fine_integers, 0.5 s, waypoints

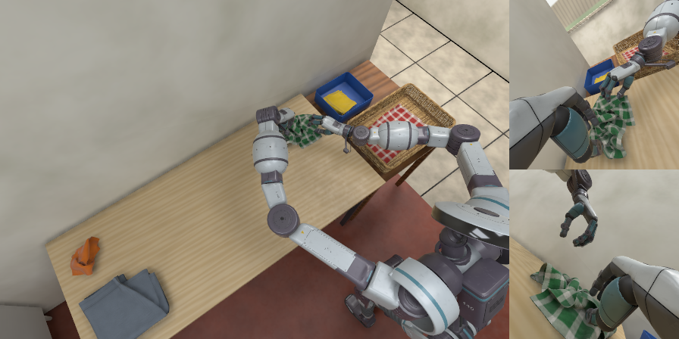R 915 -123 57, 66 29 -70, 64 28 72, 27, tips 21 34 153, 30 82 154, 6 82 155. L 941 55 171, 1 0 -100, -34 94 0, 31, tips 21 -32 153, 30 -84 155, 6 -84 155. Base. Camera 291 626 1500, 37 -22 -90, -57 -82 -4
91498,-12349,5677,13921,21460,9088,2705,2108,3433,15283,2971,8160,15441,613,8196,15452,94087,5465,17131,-5372,30896,-37,3080,2148,-3246,15309,2998,-8352,15473,567,-8381,15456,0,0,0

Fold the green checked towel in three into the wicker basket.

92914,-11731,7293,13922,21452,9091,2726,2124,3433,15329,2968,8142,15439,607,8162,15452,94093,5472,17154,-5372,30896,-46,3088,2164,-3240,15306,2996,-8358,15471,569,-8387,15452,1,-5,0
